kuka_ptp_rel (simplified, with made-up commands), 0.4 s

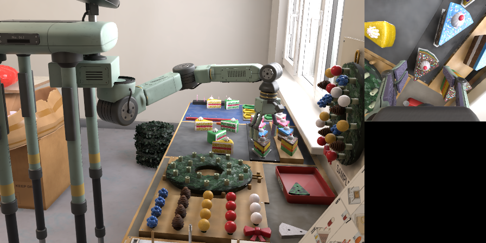R joints -51 101 85 85 80 99 31, 781 80 87, -3 4 -100, 92 40 -1, 82. Torso joints 543. Base. Camera 412 -1306 553, 3 96 -29, 100 -3 1

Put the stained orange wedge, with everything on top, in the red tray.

PTP_REL {A1 4.09, A2 1.78, A3 3.34, A4 -5.58, A5 -3.76, A6 2.65, A7 -31.87}
GRIP(93.6)
